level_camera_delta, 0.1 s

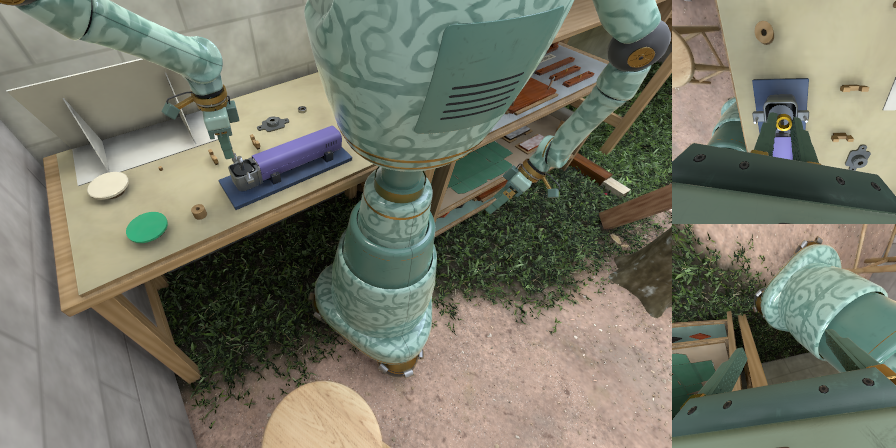R 482 764 714, -46 89 -5, -55 -32 -77, 110. L -264 504 648, 0 100 1, -31 -1 95, 21. Base. Camera 1408, -1 77 64, 100 1 0

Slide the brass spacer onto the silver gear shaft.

R500500500 L519504505500500500494 B500500500
